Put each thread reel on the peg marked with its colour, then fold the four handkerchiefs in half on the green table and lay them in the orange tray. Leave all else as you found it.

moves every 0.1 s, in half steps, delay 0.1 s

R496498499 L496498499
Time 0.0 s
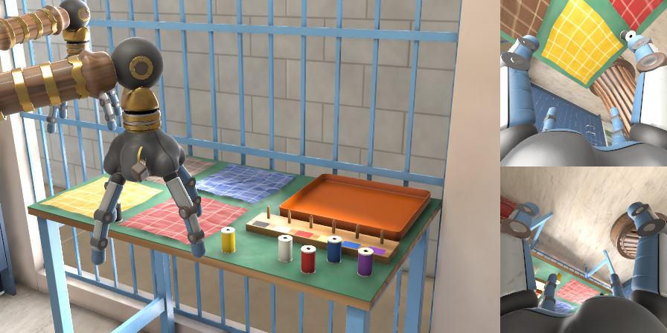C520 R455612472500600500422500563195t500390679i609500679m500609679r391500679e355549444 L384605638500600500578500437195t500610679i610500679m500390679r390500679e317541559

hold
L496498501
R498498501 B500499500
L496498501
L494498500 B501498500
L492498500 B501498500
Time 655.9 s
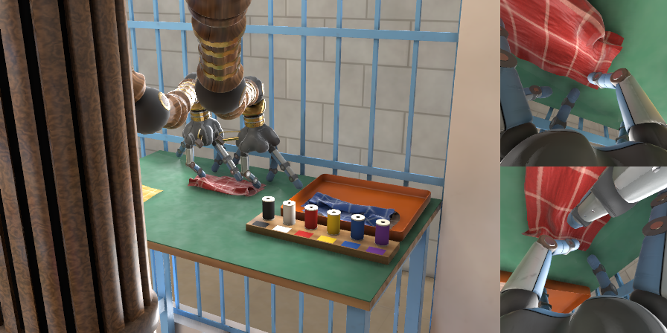C520 R508660658512599508572486568030t500475679i643500661m500525679r354500657e483567551 L464660682508599513429515432030t500525679i646500658m500475678r354500657e439583570

R508500506 L506500509
R508500506 L506500509t500499500
R505500505 L506500507
R505500505t500500499 L506500507
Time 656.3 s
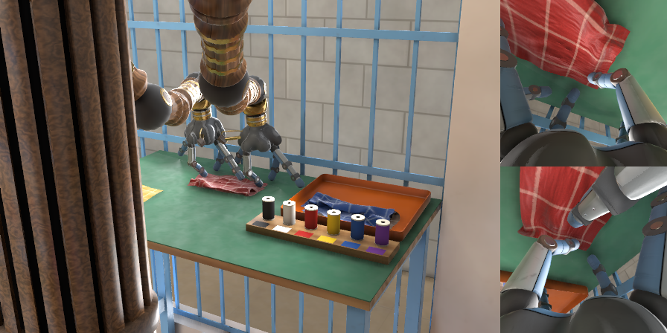C520 R509660660512599508572486568030t500475679i643500661m500525679r354500657e485564554 L466660684508599513428515432029t500524679i646500658m500475678r354500657e440581573

R508500506 L506498507t500501500
R508500506 L506498507
R508498506 L506498507
R508498506t500500501 L506498507
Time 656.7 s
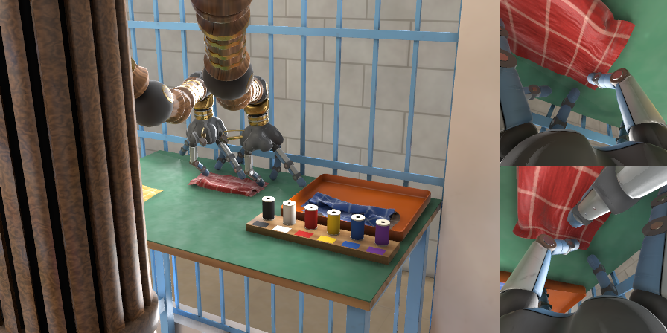C520 R510660662512599508572486568031t500475678i643500661m500525679r354500657e488560557 L467660686508599513429515432030t500525679i646500658m500475678r354500657e441580575

R507498504 L506498509e511484518
R507498502 L504496507
R507494502 L504492505
R504490501t500501500 L503488503
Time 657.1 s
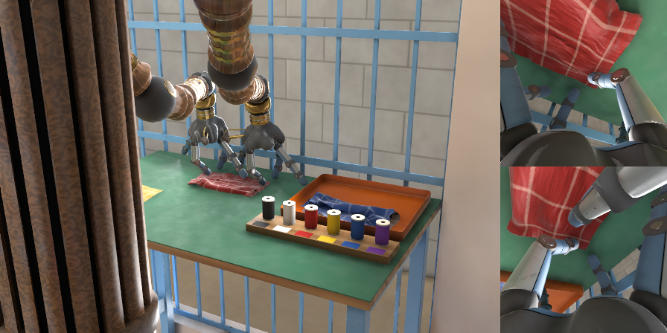C520 R512660664512599508572486568031t500474679i643500661m500525679r354500657e490556560 L468660688508599513429515432030t500525679i646500658m500475678r354500657e442578577

R501482498 L502482499
R499474496 L501474496
R498472494 L501472496
R500474492 L498476494
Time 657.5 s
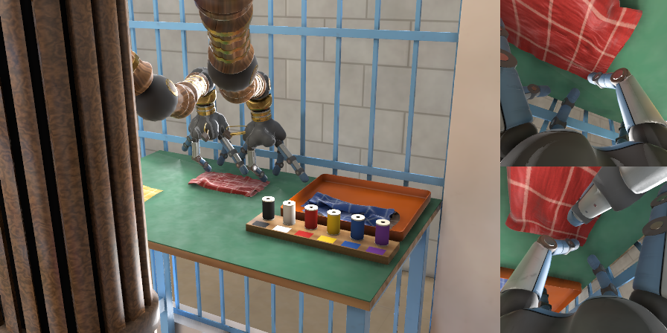C520 R512656665512599508572486568030t500475679i643500661m500525679r354500657e488559558 L468656689508599513429515432030t500525679i646500658m500475678r354500657e443578576

R497478488500502500500 L495480491498502501500
R493484483499502502500t500499500 L494484485497504503500t500501500m500499500
R488488478497504505500 L490488480497504503500
R484490473497506505500m500501500 L489492474495506504500t500501500m500499500
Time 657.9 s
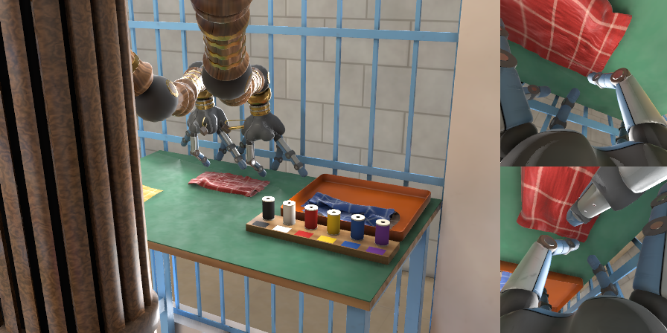C520 R511652662511599507573487567031t500475679i643500661m500525679r354500657e485563555 L467652687507599512427513433031t500525679i646500658m500475679r354500657e443578575

R481494470497506505500 L486492471495506504500
R482494472497506505500t500499500m500501500 L486492471495506504500t500501500m500499500
R484494471495508505500 L484494471493506506500
R484494471496508507500 L486494471493508506500
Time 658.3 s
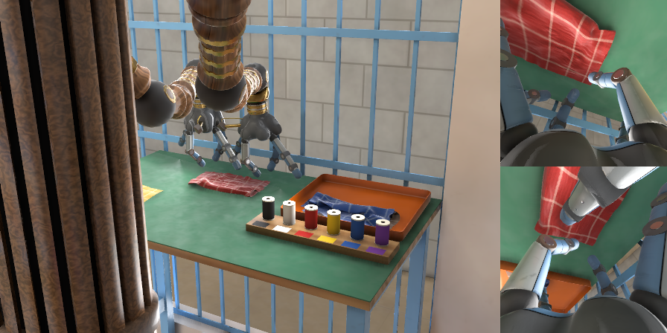C520 R507651657508600505577491564033t500474679i643500661m500526679r354500657e482568550 L464651681505600508424509436033t500526679i646500658m500474678r354500657e441581572

R484494471496506507500e488506493 L486494471495508504500
R484494471495506505500t500499500m500502500 L486494471495506504500t500501500m500498500
R481492474497506505500 L486494471493506504500
R484494473497506505500 L486494473493506504500e504498499
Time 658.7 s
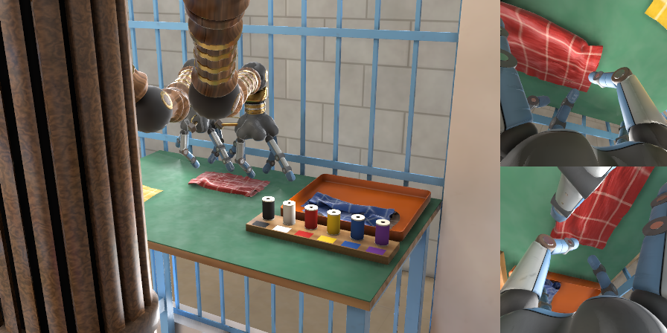C520 R503650651503600502580497560035t500473679i643500661m500527679r354500657e478571547 L460650675502600503420504440035t500527679i646500658m500473678r354500657e439583569

R487496476497506505500 L490494478495504504500
R491496484497504505500 L493496483497504503500
R495498489 L495498491
L498498494
